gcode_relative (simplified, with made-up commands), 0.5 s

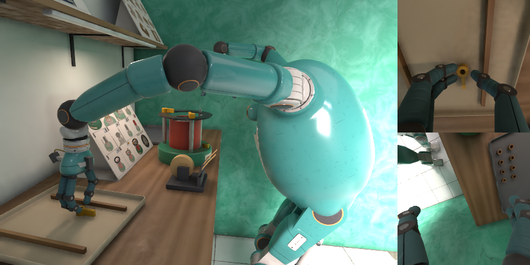R 401 -294 257, -1 0 -100, 100 -7 -1, 126, tips 0 -86 139, 12 85 140, -12 84 140. L 522 534 36, 0 1 -100, 2 -100 -1, 24, tips 0 21 146, 12 -20 147, -12 -20 147. Base. Camera 32 993 386, 33 -91 -24, -94 -35 4

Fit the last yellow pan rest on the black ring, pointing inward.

T2 G91 G1 X-0.2 Y-0.1 Z-8.8 A0.0 B0.0 C0.0 S16.4
T2 M100 (thumb) 0.0 -3.6 -0.5
T2 M100 (index) 0.0 3.3 -0.2
T2 M100 (middle) 0.0 3.6 -0.5
